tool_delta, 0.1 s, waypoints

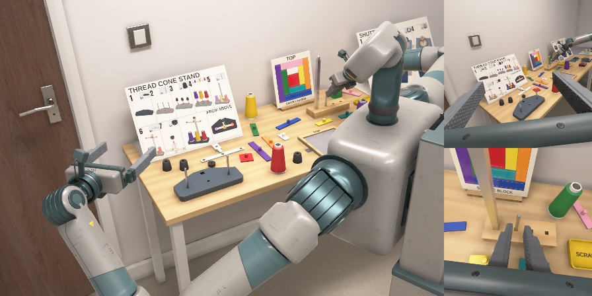R 409 913 1877, -28 75 61, 91 0 41, 21. L -277 624 1026, 32 10 94, 95 -3 -32, 128. Base. Camera 1019, -3 52 85, 100 6 0

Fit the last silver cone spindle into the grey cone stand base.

R502498525501500499500 L500500499500500500500 B500500500
